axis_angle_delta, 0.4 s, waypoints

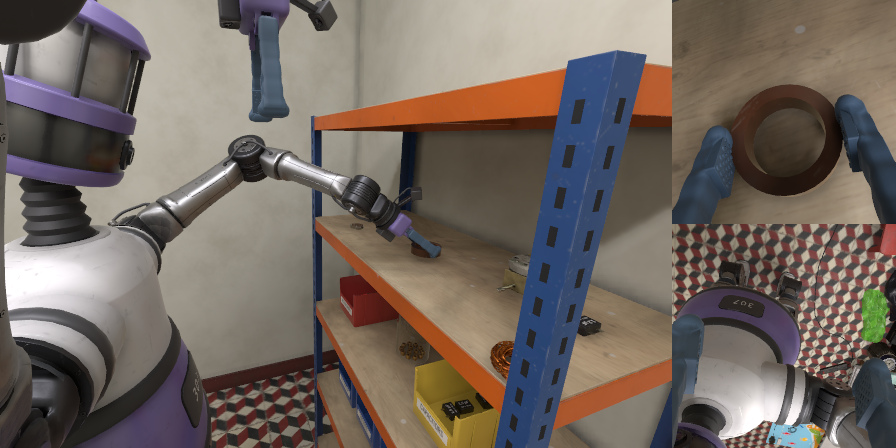R 298 -79 317, 0 0 -100, 0 -100 0, 100. L 689 121 35, 79 -8 -61, -11 -99 0, 67. Camera 244 -479 286, 33 91 -27, 94 -34 1

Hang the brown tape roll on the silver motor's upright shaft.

right position: 0.0 0.0 0.0
left position: 0.8 -10.5 8.4; rotation: -0.12 -0.60 -0.79 11.3; gripper: 6.1
